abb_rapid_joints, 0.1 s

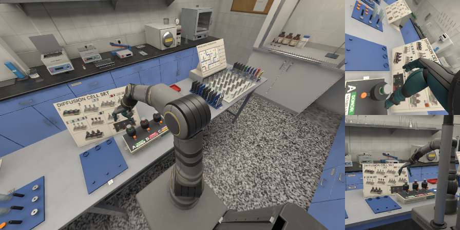R joints 42 9 42 107 28 43 -62, 489 67 216, -1 -1 -100, 72 69 -1, 81, tips 13 -10 103, 18 89 104, 3 90 105. Torso joints 575. Base. Camera 2 111 697, 54 -42 -73, -61 -79 0
MoveAbsJ [41.6,9.5,42.5,106.9,27.8,42.7,-61.8], vmax, fine, tool0;
g_MoveTo 80.6;
Set_thumb [12.6,-10.4,103.3];
Set_index [17.8,89.0,104.3];
Set_middle [3.4,89.6,105.3];
Set_torso [574.8];
Set_base [0.0,0.0,0.0];

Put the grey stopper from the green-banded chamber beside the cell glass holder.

MoveAbsJ [41.4,9.7,43.7,107.1,28.1,41.8,-61.6], vmax, fine, tool0;
Set_thumb [12.6,-10.3,103.3];
Set_base [0.2,-0.1,0.0];
